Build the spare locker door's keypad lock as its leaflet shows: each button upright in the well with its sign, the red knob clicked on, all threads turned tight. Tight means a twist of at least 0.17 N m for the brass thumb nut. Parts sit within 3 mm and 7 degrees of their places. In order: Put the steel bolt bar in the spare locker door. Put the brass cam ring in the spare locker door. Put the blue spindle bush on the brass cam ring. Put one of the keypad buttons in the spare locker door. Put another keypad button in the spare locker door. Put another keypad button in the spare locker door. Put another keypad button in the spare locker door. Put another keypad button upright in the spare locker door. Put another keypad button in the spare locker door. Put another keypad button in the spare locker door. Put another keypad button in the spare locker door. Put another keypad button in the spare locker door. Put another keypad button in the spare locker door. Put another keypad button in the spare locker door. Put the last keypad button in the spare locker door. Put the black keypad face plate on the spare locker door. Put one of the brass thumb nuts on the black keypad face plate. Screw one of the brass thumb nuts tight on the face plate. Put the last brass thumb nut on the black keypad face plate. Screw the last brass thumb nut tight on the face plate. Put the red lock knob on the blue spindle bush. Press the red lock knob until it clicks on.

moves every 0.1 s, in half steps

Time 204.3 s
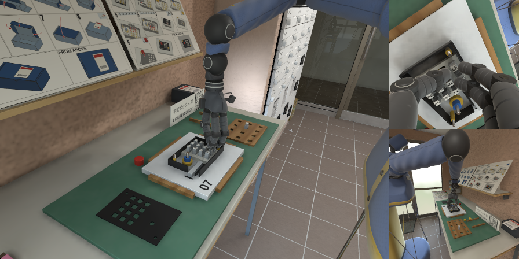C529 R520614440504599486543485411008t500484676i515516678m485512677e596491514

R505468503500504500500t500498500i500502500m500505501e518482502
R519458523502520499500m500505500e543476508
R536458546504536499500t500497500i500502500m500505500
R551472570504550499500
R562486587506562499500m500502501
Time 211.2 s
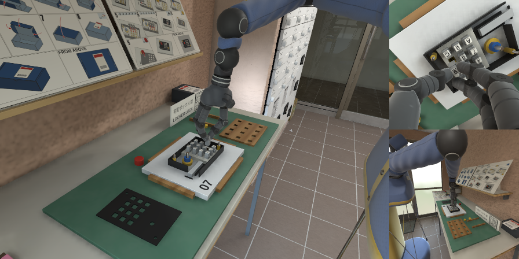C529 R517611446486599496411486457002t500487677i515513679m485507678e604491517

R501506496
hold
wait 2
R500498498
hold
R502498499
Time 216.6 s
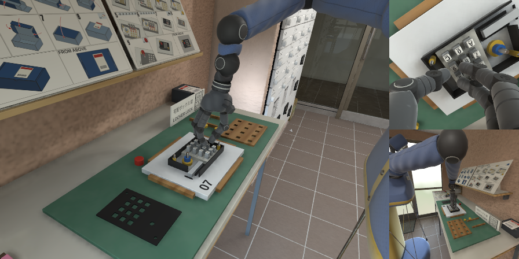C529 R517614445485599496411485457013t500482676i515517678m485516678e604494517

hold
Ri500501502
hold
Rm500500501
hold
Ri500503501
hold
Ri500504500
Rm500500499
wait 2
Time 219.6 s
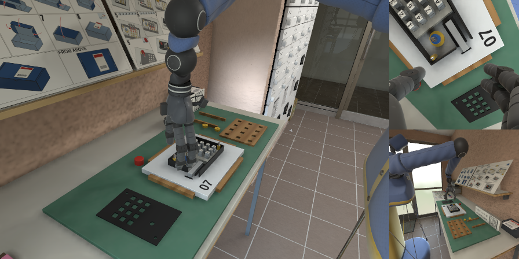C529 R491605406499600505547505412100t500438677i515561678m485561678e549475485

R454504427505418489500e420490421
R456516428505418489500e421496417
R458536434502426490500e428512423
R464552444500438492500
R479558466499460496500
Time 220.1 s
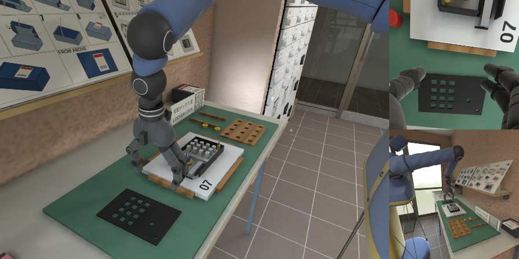C529 R479614389505600509592499460101t500438677i515561678m485561678e528476463

R492552484500482498500
R499538494500494500500
R501522496
R500508498
hold
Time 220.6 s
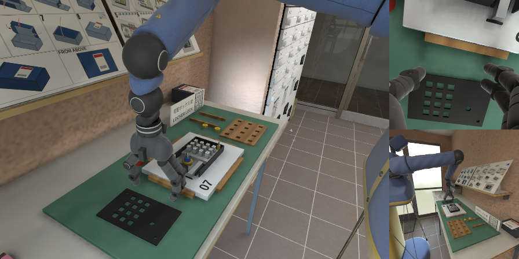C529 R479622389505600509594499465101t500438677i515561678m485561678e524482460

hold
R503508497
R505518495
R503522495
R501518496
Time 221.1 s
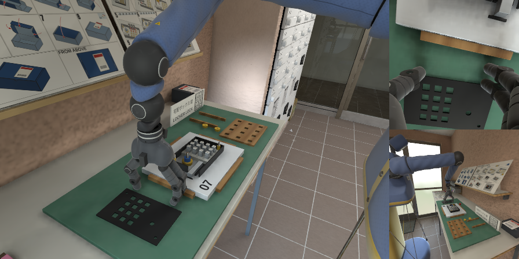C529 R479626388505600509594499465101t500438677i515561678m485561678e523485460

R500510498
hold
Rt500499500
hold
R501502496
R497500487502502500500e491500487
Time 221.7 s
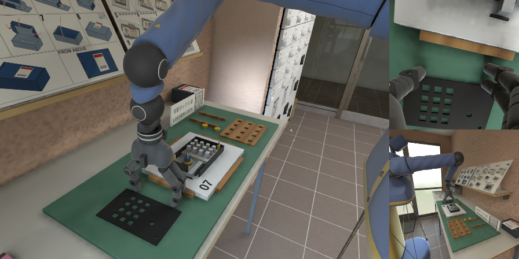C529 R479626388505600509594499465101t500438677i515561678m485561678e523486460

R492500473502506500500m500500501e483500475
R485500459502508500500
R481500450500506500500
R478500447500504502500
R475500449
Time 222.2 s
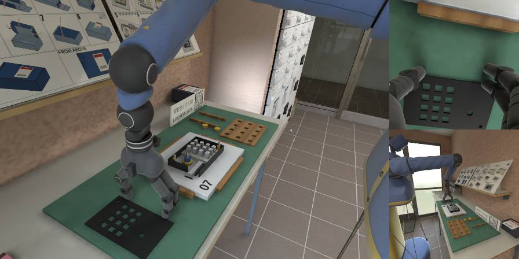C529 R474626377505600508592499460102t500437677i515561678m485562678e517487452

R475500449
R475500451
R475500451m500498500
R474500453e476504453
R481500460e481504460
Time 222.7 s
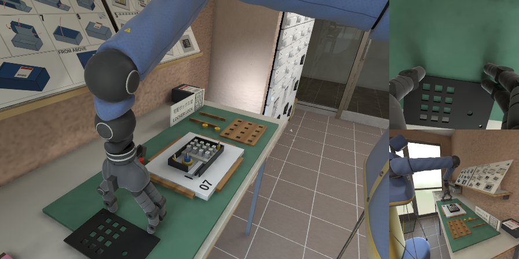C529 R467626365505600508592499460102t500437677i515561678m485562678e511488441

R488500472m500498500
R495500486
R498500493
hold
Rt500501500
R501498496m500498500
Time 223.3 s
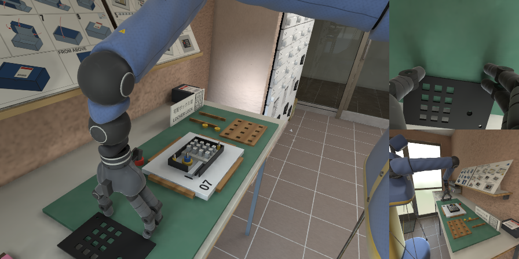C529 R466626363505600508592499460102t500437677i515561678m485561678e510489438

R501484496
R498470493
R488462474500504502500m500500501
R475466451495506503500m500501500
R460478425493508504500
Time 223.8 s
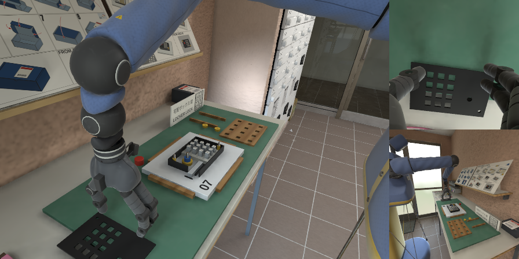C529 R463620357504600507591500458101t500438677i515561678m485560678e509486435

R453492413493510504500e476518447
R455504419493510504500e477522449
R466512436493506504500
R482516463495504505500
R494516484
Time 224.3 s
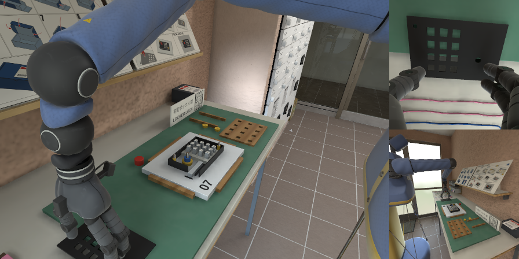C529 R453621339501600500588500452101t500438677i515561678m485561678e504491424

R499510496
hold
hold
R502498499
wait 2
R502500500
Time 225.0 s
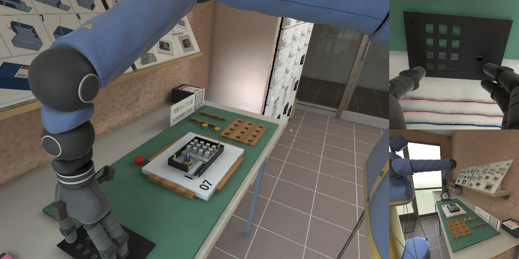C529 R452623339500600500588500452101t500438677i515561678m485561678e504493423

hold
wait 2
Rt500496500i500503500m500503500
Rt500481499i500518499m500518499
Rt500461493i500538493m500537493
Rt500453483i500549485m500544487
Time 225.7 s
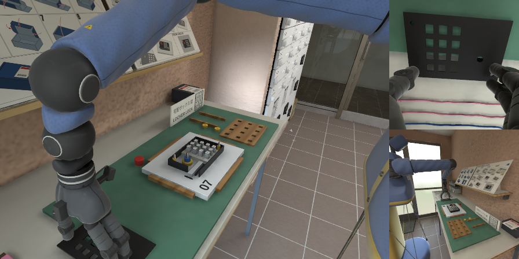C529 R452623339500600500588500452137t500419676i515579677m485578677e504493424

Rt500462481i500540483m500539483
Rm500525487
Rt500492494
hold
Rt500499498i500501499m500501499
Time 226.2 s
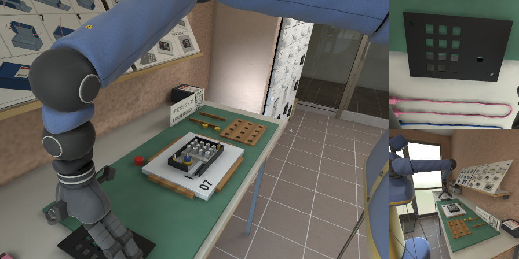C529 R452623339500600500588500452152t500382657i515618661m485619660e504493424

R502504499t500506505i500495502m500494502
R502514499t500505505m500494503
R503522497i500495502m500494503
R503526497t500501501i500499501
R500526498t500507504i500495503m500493504
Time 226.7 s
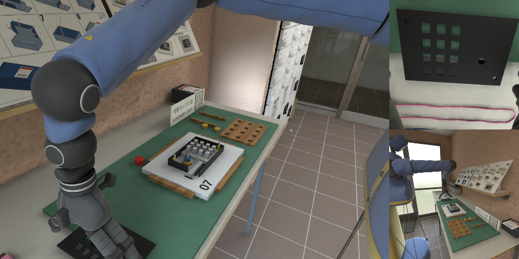C529 R453628339500600500588500452152t500386662i515613663m485612664e503496423

R500522498t500501501i500498501m500499501
R502512499
Rt500498499
R500498500
R500498500t500505504i500496503m500496503
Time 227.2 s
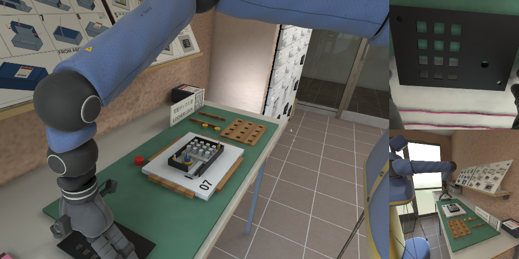C529 R453631339500600500588500452152t500388663i515611664m485610665e503498423

Rt500506504i500496504m500495504
Rt500506504m500495504
Rt500505504i500495504m500495504
Ri500494505m500495504
Rt500503503i500493505m500495504
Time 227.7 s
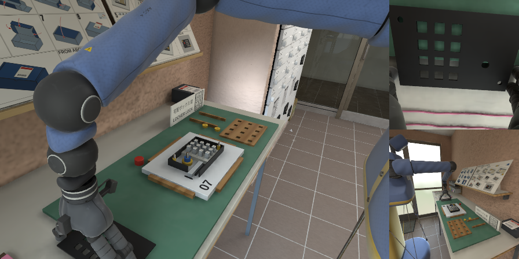C529 R453631339500600500588500452152t500395669i515604670m485604670e503499423

Rt500505504i500493504m500494504
Rt500502501i500496502m500498501
Rt500508504i500493503m500495502
Rt500515506i500488505m500490504
Rt500520509i500484507m500486506
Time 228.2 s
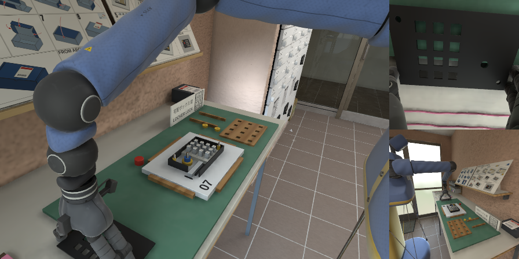C529 R453631339500600500588500452152t500397670i515601672m485600672e503498423

Rt500519508
Rm500486506
hold
hold
R500484498
R502466500
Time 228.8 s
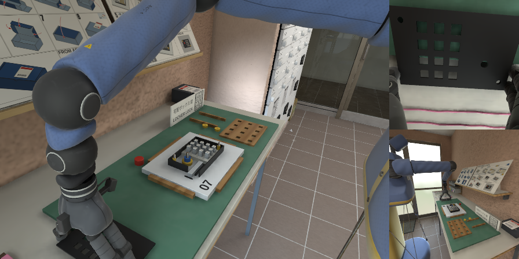C529 R452629339500600500588500452152t500398671i515601672m485600672e503498423

R506438508500504500500e508460510
R510418517500510500500
R520416536500518500500
R530428556500526498500
R536448574500532498500
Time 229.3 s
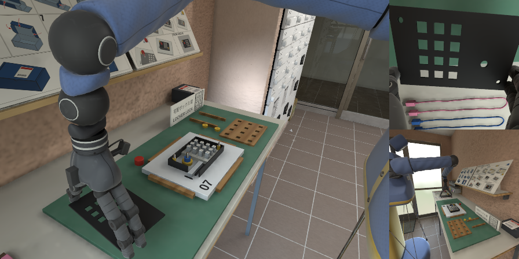C529 R457610349499600500578501438152t500398671i515601672m485600672e508486434

R540466582500536498500e542486584
R543482586500540498500e546488585
R543490586500540498500e547468571
R545496589501540496500e549470569
R545496587501542496500e552492576
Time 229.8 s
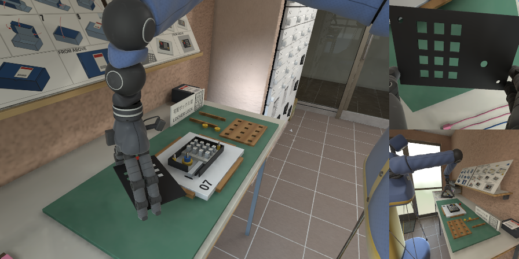C529 R469607373500600500550500413152t500398671i515601672m485600672e521479456

R545498589500542498500e555504579
R543500588500540498500
R543498588500540498500
R545498587500540498500
R545498587502540499500e568504570
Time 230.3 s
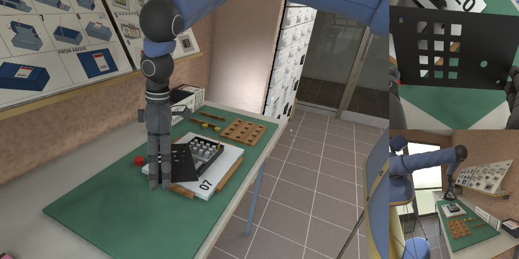C529 R481607398500600499512499401152t500398671i515601672m485600672e539481478

R543498588502540499500e567506563
R543496586500540498500e573510565
R543498586500540498500e577510564
R542500584502538499500e570508552
R539500577502536499500e567510547
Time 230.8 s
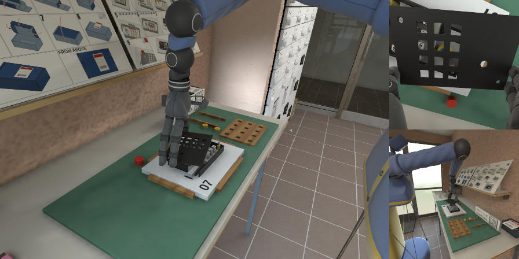C529 R493607423500600499475499403152t500398671i515601672m485600672e559482495

R535504568500534498500e565512544
R532510563500530498500
R526518554500526498500
R521524542502520499500
R513524524502510499500
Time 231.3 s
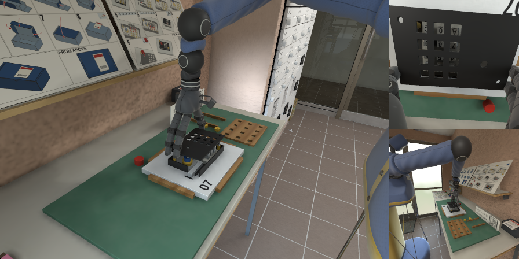C529 R500612438501600499452500412152t500398671i515601672m485600672e574487505

R505518505
R500508498
R501500496
hold
hold
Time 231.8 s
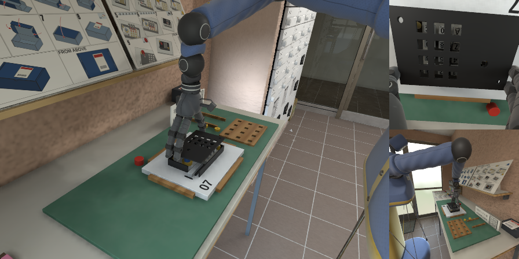C529 R501614438501600500452500412152t500398671i515601672m485600672e574489505

hold
hold
R499496496
hold
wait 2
R499496496501502504500
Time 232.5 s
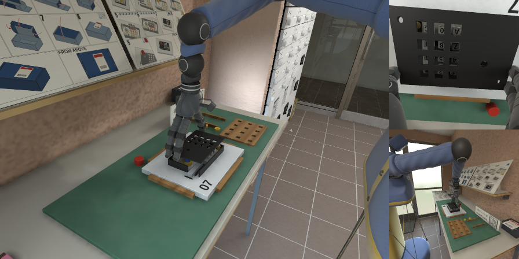C529 R500614438502600500452500412152t500398671i515601672m485600672e574489505

R499498494502502507500
R501504494
R501512496
R500514498e500510502
R500514498e500510502
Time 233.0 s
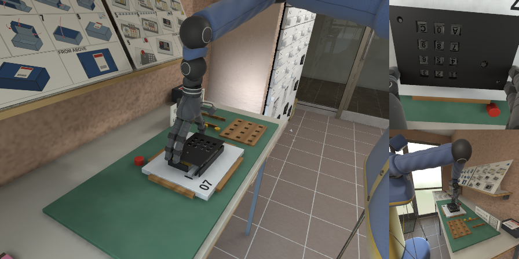C529 R500617438499600501451500413152t500398671i515601672m485600672e574490505

R500514498e503510505
R500512498e501510502
hold
R501500496
hold
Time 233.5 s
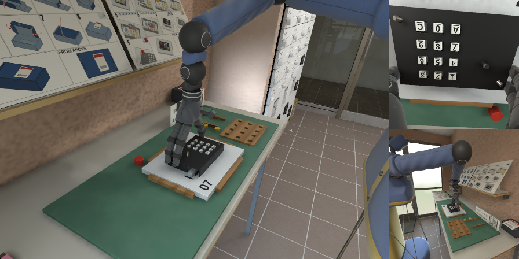C529 R500620438499600501451500413152t500398671i515600672m485600672e573491505

hold
Rt500514506i500489504m500490504
Rt500505503i500496502m500497502
Rt500499499i500501499m500501499
Rt500498499i500502499m500502499
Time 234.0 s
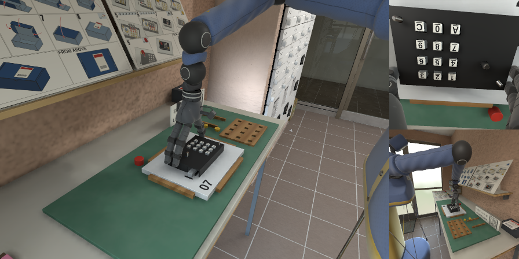C529 R500620438499600501451500413152t500396670i515602672m485601672e573492505

Rt500497498i500503498m500503498
Rt500496497i500504497m500504497
Rt500495496i500506496m500505496
Rt500497498i500504497
Rt500499499
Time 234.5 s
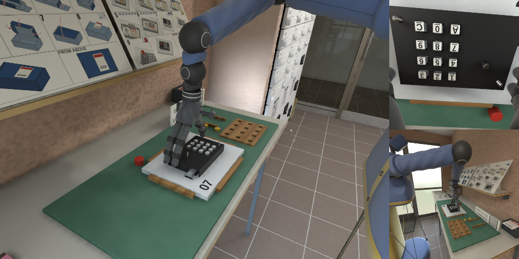C529 R500620438499600501451500413152t500391666i515607667m485607667e573492505

hold
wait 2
R502486499
R504472501
R509456514500502502500
R516448527500504500500
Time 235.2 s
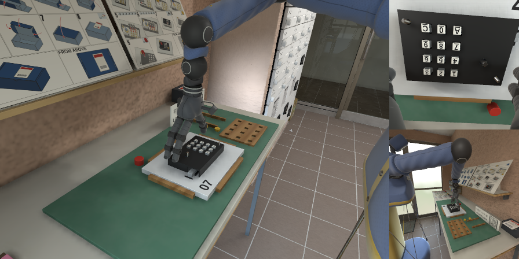C529 R501615439498600500451499413152t500392666i515608667m485607667e577489506

R521454532500504500500
R518468529500504500500e538482513
R511488521
R506504510502502499500
R503506503
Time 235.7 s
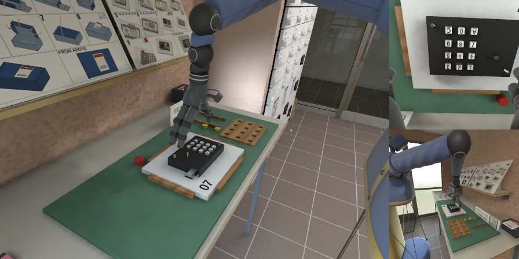C529 R505609446498600501448499415152t500392666i515608667m485607667e584485509

R502500499
R503498497500500500500
hold
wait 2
Ri500499500
Rt500504503i500495503m500496503
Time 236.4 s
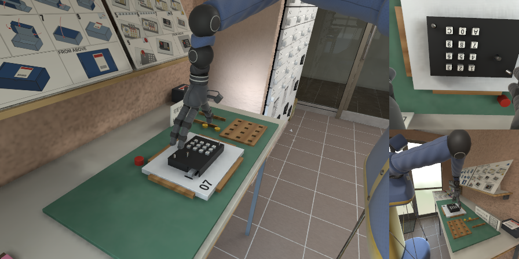C529 R505609447498600501448500415152t500392666i515607667m485607667e584486509

Rt500510507i500489507m500490507
Rt500514510i500486510m500485510
Rt500513508i500487508m500487508
Ri500492505
hold
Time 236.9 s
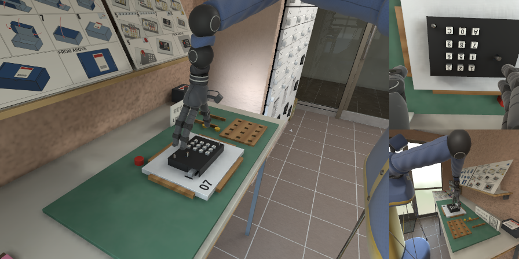C529 R505609447498600501448500415152t500407676i515592677m485592677e584486509

hold
hold
R506496508t500508500i500491500m500491500
R512498519500502500500t500512500i500488500m500487500
R519498531500504500500i500489500m500488500
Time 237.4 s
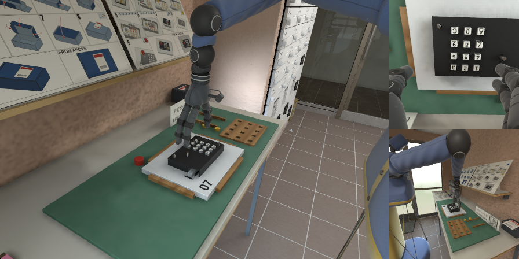C529 R507609450498600501447500415140t500418677i515581679m485580678e587486510

R522498538500506500500t500508499i500490499m500489499
R524498539500506500500t500507500i500489500m500488500
R524498539500504500500t500507500i500489500m500488500
R522498538500504500500t500506500i500488500m500487500e542502512
R522498538500506498500t500507500i500489500m500488500e538500511
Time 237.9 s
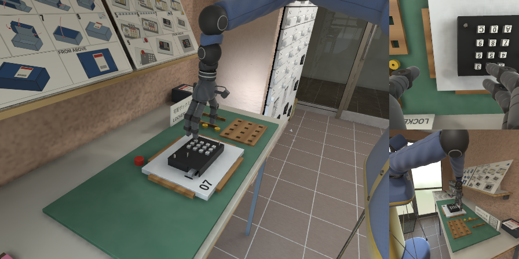C529 R513610461498600500443499418112t500429677i515564678m485562678e599487514

R524498539t500507500i500489500m500488500e540504512
R524500537500504500500t500508500i500488500m500488500e544508513
R524500539500506500500t500509500i500488500m500488500
R524498539502506500500t500509500i500488500m500488500
R524498539502504499500t500510500i500488500m500488500
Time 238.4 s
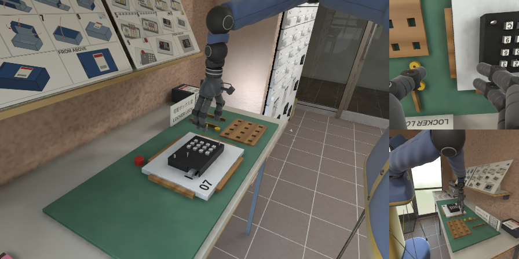C529 R519610473499600500439499421082t500441677i515547678m485544678e610488517

R522498538500504498500t500510500i500488500m500488500
R522498538500506500500t500509500i500488500m500488500
R524498539500506500500t500511500i500488500m500488500e538502505
R524498539t500512500i500487500m500490500
R522496538500504500500t500512500i500494500m500495500
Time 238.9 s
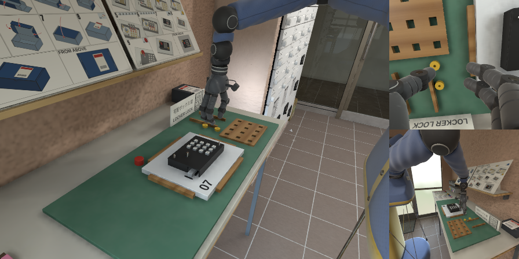C529 R525611484499600500436499423048t500458677i515529678m485528678e620489519

R524498539500506498500t500513500i500495500m500496500
R524500539502506499500t500513500m500498500
R521508534t500502499i500496499m500497500
R518518527500504500500t500506497i500493498m500494498
R511528515t500503499i500498499m500499499
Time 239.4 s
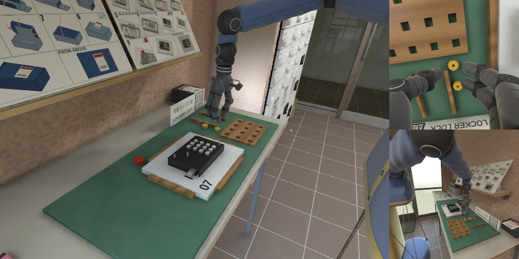C529 R531614494500600499433500426030t500470675i515522677m485522677e629492520

R503534505t500510498i500495499m500496499e494512501
R500530498t500514497i500492498m500492498
R501520496t500516495i500490497m500489497
R501508496t500496502i500506501m500505501
Rt500490504i500509503m500509503
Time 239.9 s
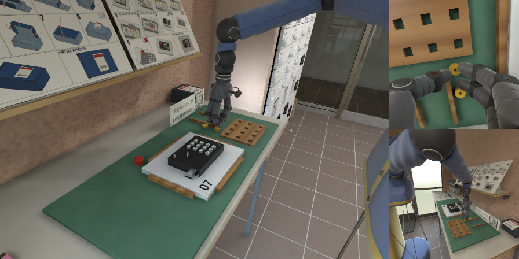C529 R531620494500600500433500426015t500481674i515518676m485518676e628494521

Rm500510503
Ri500504501
R500500498
R500510498
R500522498
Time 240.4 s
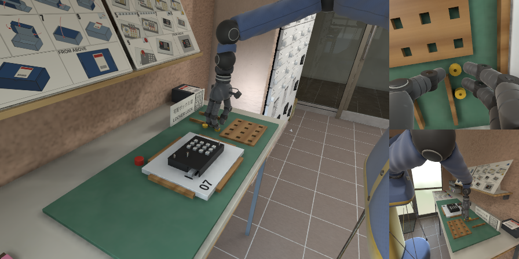C529 R531622494500600500433500426029t500474677i515525678m485525678e627495521

R499524498
R501522496
R501512496
hold
hold
Rt500504500i500496500m500496500
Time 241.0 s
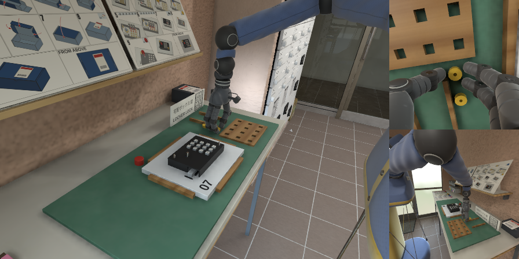C529 R531626494500600500432500426029t500474676i515525678m485525678e626497521

Rt500505500i500495500m500495500
Rm500495500
Rt500505500i500495500m500495500
Rt500505500i500495500m500495500
Rt500506500i500495500m500495500
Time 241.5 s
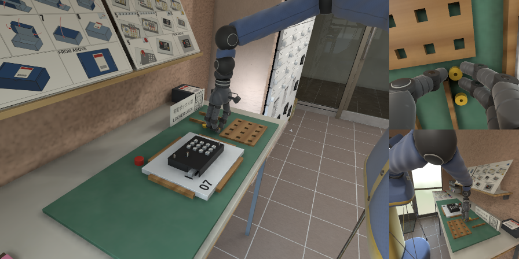C529 R531626494500600500432500426018t500478677i515518678m485518678e626497521

Rt500506499i500495500m500495500
Rt500502499i500495500m500495500
Rt500503498i500499499m500499499
Rt500507497i500498498m500497498
Rt500510497i500496498m500496498
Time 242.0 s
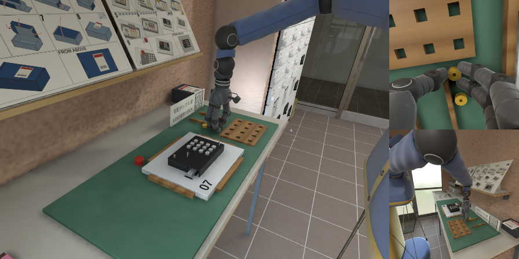C529 R531626494500600500432500426014t500479677i515515678m485515678e626497521

Rt500510497i500495498m500495498
hold
Ri500494498m500494498
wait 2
R501484496500496500500
R499470494500490500500
